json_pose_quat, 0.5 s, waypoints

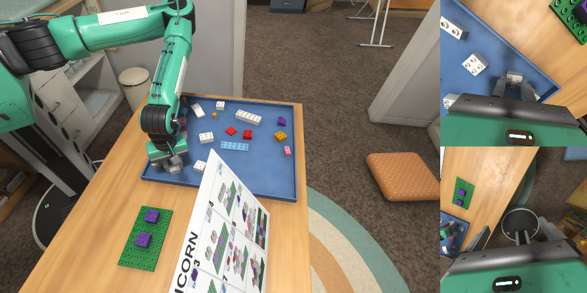R 498 10 1102, 0 0 -100, 0 -100 0, 110. L 421 441 803, 0 1 -100, -19 -98 -1, 31. Base. Camera 865 385 1398, -57 29 -77, 49 87 -3
{"right": {"position": [0.498, 0.010, 1.102], "rotation": [0.000, 1.000, 0.000, 0.000], "gripper": 0.110}, "left": {"position": [0.421, 0.441, 0.803], "rotation": [0.004, -0.995, 0.097, 0.001], "gripper": 0.031}, "base": [0.000, 0.000, 0.000]}

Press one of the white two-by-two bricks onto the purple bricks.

{"right": {"position": [0.499, 0.010, 1.102]}, "left": {"position": [0.423, 0.440, 0.829], "gripper": 0.000}}
